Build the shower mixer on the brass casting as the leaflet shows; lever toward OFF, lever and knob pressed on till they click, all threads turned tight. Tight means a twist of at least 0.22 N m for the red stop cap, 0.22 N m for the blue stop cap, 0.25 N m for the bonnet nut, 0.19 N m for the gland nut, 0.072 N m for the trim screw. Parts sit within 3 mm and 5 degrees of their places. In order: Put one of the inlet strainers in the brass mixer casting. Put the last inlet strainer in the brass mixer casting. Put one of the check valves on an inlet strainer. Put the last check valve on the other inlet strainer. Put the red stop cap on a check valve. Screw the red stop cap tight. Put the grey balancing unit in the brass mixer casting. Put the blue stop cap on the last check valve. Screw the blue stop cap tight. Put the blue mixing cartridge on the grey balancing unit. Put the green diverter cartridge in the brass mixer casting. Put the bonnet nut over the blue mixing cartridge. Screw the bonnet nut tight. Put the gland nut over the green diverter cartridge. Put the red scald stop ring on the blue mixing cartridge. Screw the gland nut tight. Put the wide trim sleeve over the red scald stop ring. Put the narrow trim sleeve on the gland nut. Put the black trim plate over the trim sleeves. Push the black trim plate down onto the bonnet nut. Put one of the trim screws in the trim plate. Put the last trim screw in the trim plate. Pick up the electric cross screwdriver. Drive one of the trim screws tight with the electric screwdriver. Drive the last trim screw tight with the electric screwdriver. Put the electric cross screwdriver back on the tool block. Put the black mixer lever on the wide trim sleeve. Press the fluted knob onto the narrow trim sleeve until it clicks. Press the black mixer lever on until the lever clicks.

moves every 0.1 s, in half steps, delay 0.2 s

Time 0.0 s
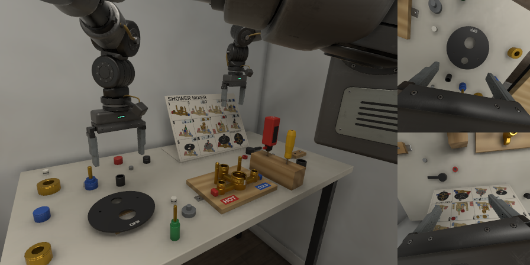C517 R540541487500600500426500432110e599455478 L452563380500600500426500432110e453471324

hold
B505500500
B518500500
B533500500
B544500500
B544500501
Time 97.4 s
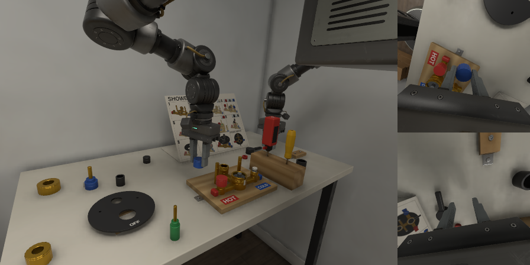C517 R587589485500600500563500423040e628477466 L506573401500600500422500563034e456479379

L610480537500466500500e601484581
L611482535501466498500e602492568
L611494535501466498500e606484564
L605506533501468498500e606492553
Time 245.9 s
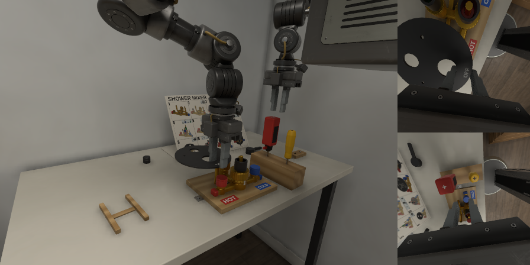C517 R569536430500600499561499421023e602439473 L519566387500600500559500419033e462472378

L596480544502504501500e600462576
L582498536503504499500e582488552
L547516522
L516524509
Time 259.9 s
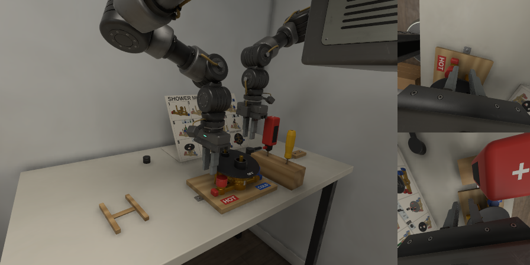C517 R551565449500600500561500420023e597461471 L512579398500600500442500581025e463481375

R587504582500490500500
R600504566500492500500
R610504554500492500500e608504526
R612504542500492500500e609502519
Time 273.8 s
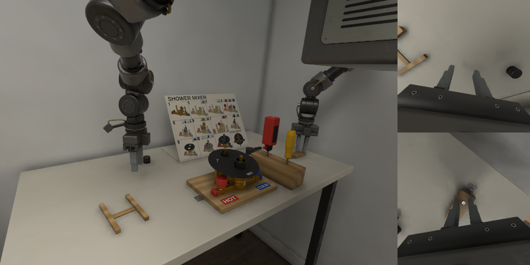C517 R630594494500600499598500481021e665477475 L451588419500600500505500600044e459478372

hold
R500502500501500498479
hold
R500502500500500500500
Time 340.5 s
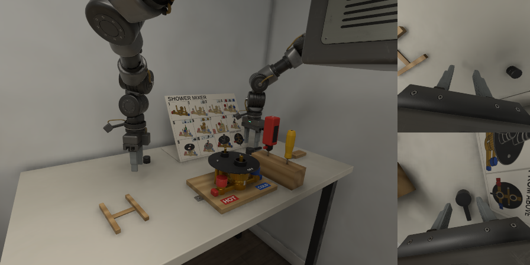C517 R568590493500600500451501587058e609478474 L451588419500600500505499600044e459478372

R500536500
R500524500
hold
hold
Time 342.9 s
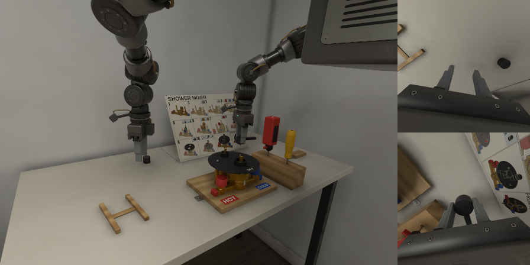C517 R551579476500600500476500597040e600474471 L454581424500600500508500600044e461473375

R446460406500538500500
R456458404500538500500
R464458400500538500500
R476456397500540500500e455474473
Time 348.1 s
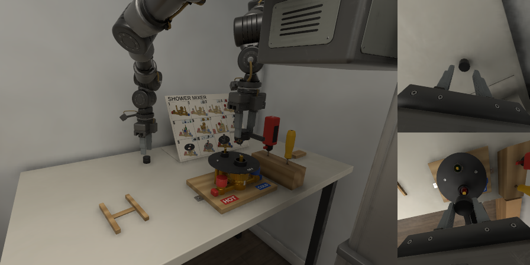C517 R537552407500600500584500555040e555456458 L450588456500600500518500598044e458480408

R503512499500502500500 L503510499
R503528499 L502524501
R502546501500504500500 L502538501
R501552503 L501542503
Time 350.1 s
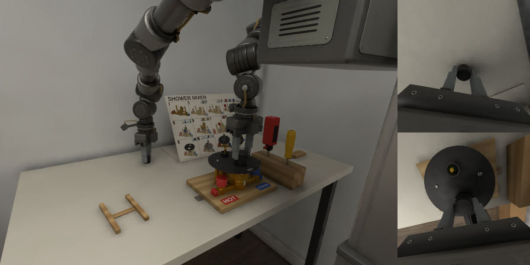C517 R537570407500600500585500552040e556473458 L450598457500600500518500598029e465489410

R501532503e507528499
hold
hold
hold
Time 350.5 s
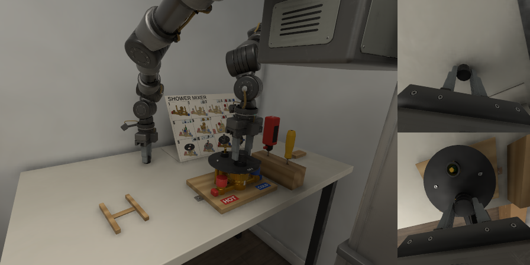C517 R537571407500600500585500552041e558476458 L451598456500600500518500598029e465489410

R501516503
R501510503
R501504503
R501502503500500500510
R501500503
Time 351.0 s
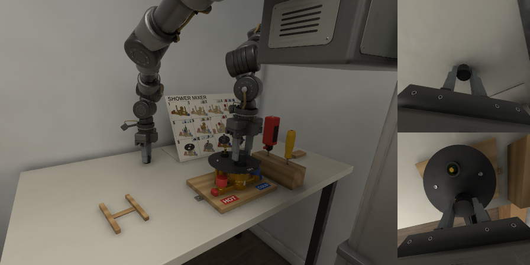C517 R537571407500600500585500553040e558477458 L450598457500600500518500598029e465489410

hold
hold
R500496500
R500482500
R500468500
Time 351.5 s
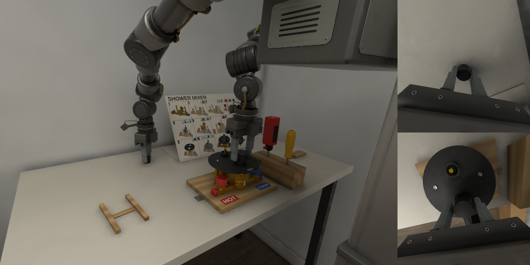C517 R537571408500600500585500553050e558477458 L450598457500600500518500598029e465489410

R500464500
R500468500
R501482498
R500492500
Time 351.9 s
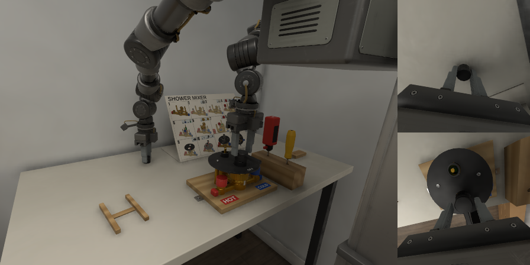C517 R537566408500600500585500552050e558473459 L450598457500600500518500598029e465489410

hold
R500500500500500500462
hold
hold
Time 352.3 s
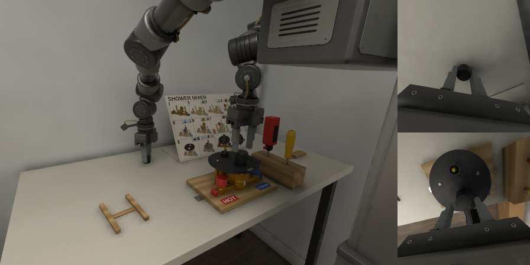C517 R537563407500600500585500553050e557471459 L450598457500600500518500598029e465489410

hold
hold
hold
hold
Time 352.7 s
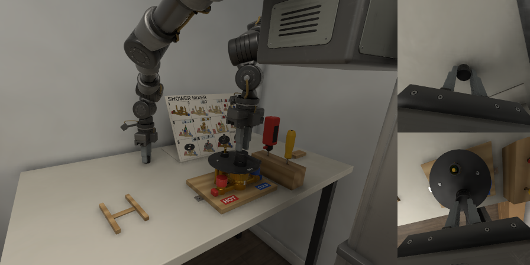C517 R537563407500600500585500553012e557471459 L450598457500600500518500598029e465489410

R500506500
R500510500
R500514500
R500516500
R500518500
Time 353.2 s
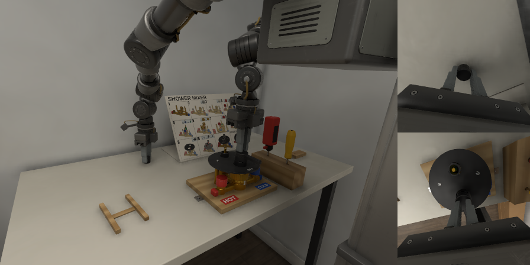C517 R537564407500600500585500552012e557472459 L450598457500600500518500598029e465489410

R500524500
R500530500
R500534500
R499534502
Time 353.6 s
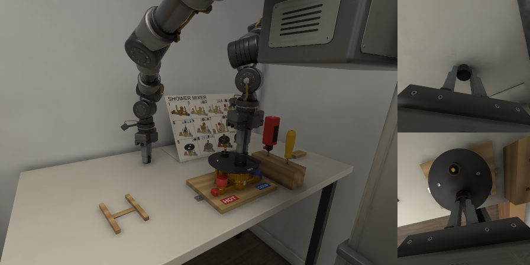C517 R537565407500600500585500552012e557473459 L451598456500600500518500598029e465489410

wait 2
R499522502
R499510502
R499502502
R499496502500500500538
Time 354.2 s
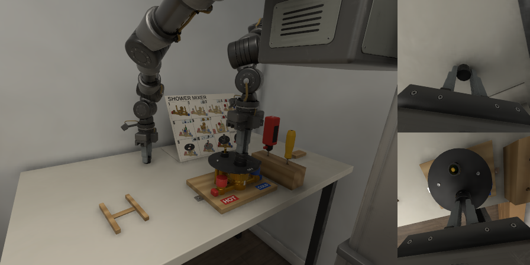C517 R537565407500600500585500553012e558473459 L451598456500600500518500598029e465490410

R500494500
L500500500
R500498500
hold
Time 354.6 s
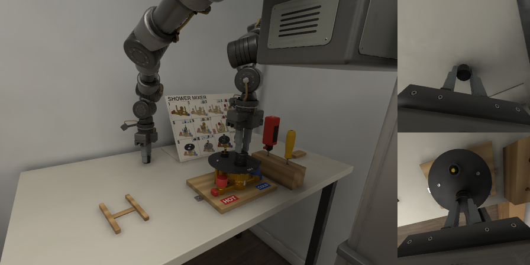C517 R537565408500600500585500552028e557473459 L450598457500600500518500598029e465489409

hold
R500502500
R500512500
R501524498
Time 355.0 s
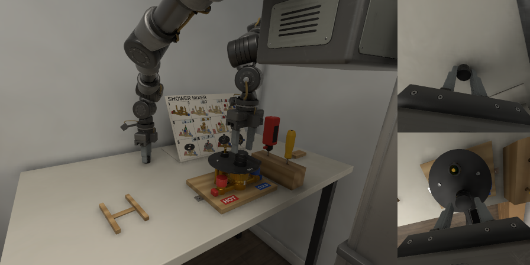C517 R537564408500600500585500553050e557472459 L450598457500600500518500598029e465489410

R501528498
R501524498
R500514500
hold
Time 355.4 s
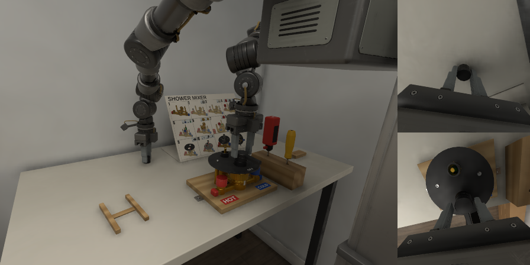C517 R537568407500600500585500553050e558475459 L450598457500600500518500598029e465489410

hold
R502500501500500500481
hold
hold
hold
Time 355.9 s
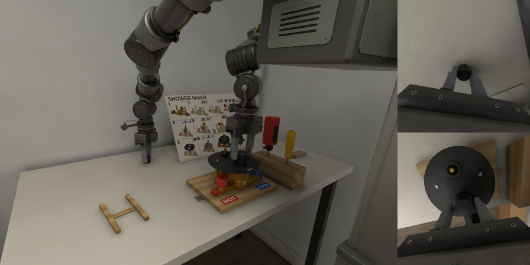C517 R537570408500600500585500553046e558476458 L450598457500600500518500598029e465489410

hold
R500498500
hold
R500496500
R500494500
hold
hold
R500500500
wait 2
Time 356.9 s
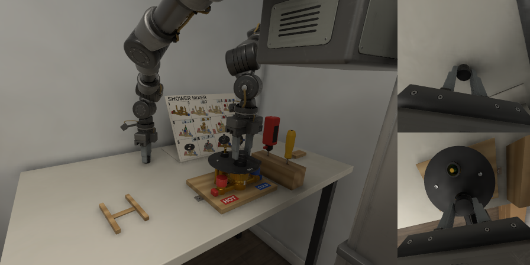C517 R537570407500600500585500552040e558476458 L450598457500600500518500598029e465489410

hold
R500500500500500500510
hold
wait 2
R500492500 L503494499
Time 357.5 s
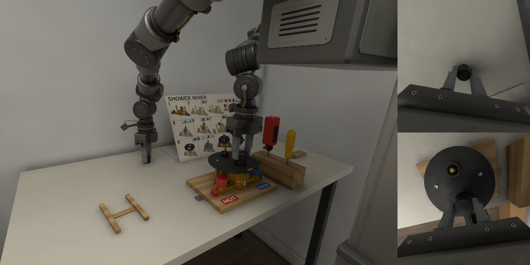C517 R537570407500600500585500552044e558476458 L450598457500600500518500598029e465489410

R502474501 L506474496
R504448502 L522454490
R508418508e494418515 L551440476
R516402520e500392522 L580436464
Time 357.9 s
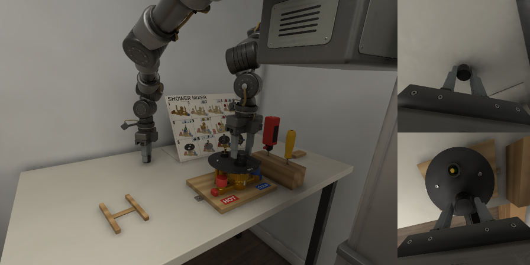C517 R537569408500600500585500552050e558475459 L451598457500600500518500598029e463487409

R529404540e524396542 L596436458
R544422562 L598440456
R556440580e566414566 L600444457
R563460589e577426569 L603446456
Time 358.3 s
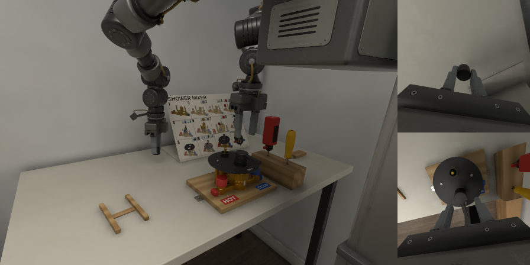C517 R540550411500600500585500553050e559457463 L464584450500600501518499598029e452476404

R564472592 L598446456
R564482592 L599442455
R566492592 L599446455e520474526
R567496595 L599444455e529470534
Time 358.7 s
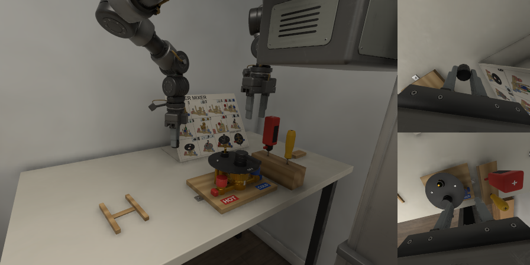C517 R551541428500600500585500552050e574444477 L484573442500600501518499598029e450470403

R567500595 L598446456
R564500592 L599444455
R557500582 L600444457e561466551
R546500567 L596452458e576452558
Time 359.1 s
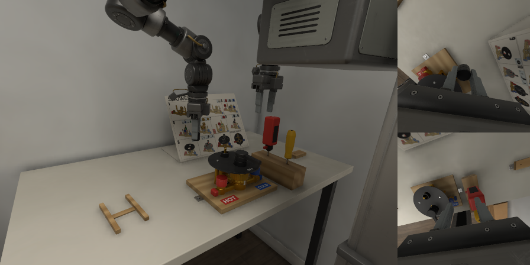C517 R564540447500600500585500553050e597442490 L503562433500600501518499598029e455464409

R533500546 L588468461e575464553
R520502526 L566492467e558490537
R506500511 L536512480
L509520493
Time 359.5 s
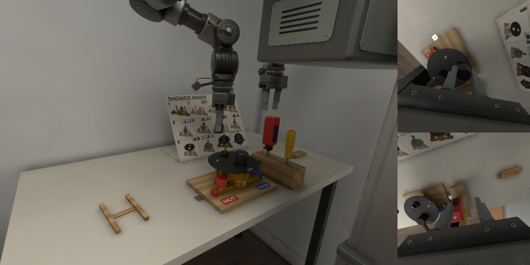C517 R574540461500600500585500552050e615442495 L522553425500600501518499598029e468457420

L498518499
hold
hold
hold
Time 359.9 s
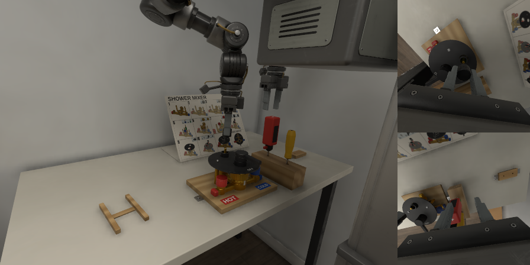C517 R575540462500600500585500553050e617442495 L527555423500600500518500598029e472460422

hold
L499510497
L499520497
L499532497
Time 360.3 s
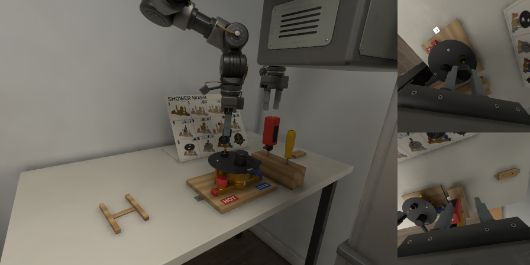C517 R575540462500600500585500553050e617442495 L527555423500600500518500598029e472460422

L500536500
L500536500
L500528500
L500520500
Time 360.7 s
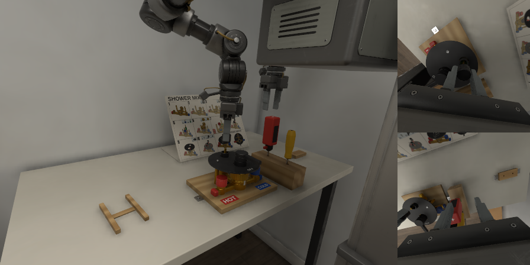C517 R575540462500600500585500553050e617442495 L527561422500600500518500598029e472465422

L498514499
L500512500
L500512500
hold
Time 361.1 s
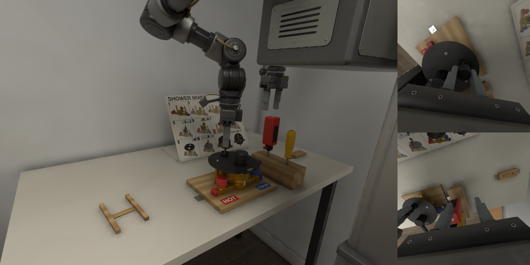C517 R575540462500600500585500553050e617442495 L527566422500600500518500598029e472469421

hold
hold
L500504500
L500510500
L501516498
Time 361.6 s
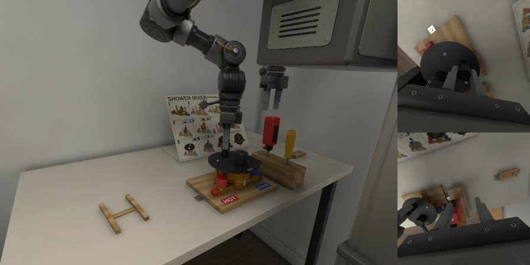C517 R575540462500600500585500553050e617442495 L527567422500600500518500598029e472470421

L500516500
L500516500
L500522500
L500526500
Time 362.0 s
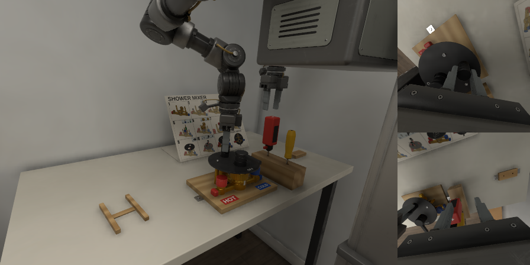C517 R575540462500600500585500553050e617442495 L527569422500600500518500598029e473472421

L500530500
L500530500
hold
R498500504
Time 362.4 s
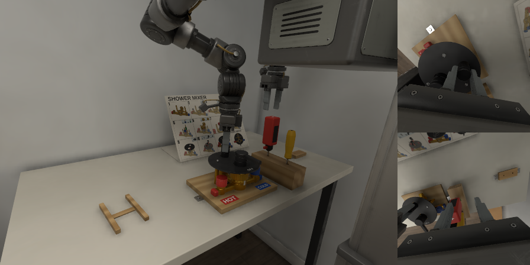C517 R575540462500600500585500553050e617442495 L527570422500600501519500598030e473472421

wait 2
L500522500
L500518500
L500510500
L500504500
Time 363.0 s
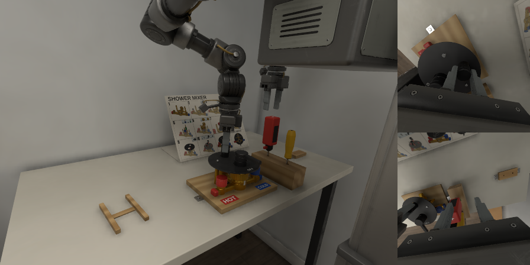C517 R575540462500600500585500553050e617442495 L527570422500600501519500598029e473473421

L500498500
L500494500
L501494498
hold
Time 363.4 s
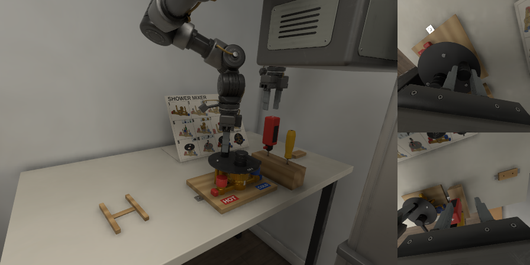C517 R575540462500600500585500553050e617442495 L527570423500600500519500598029e473473421

hold
L501500498
hold
hold
hold
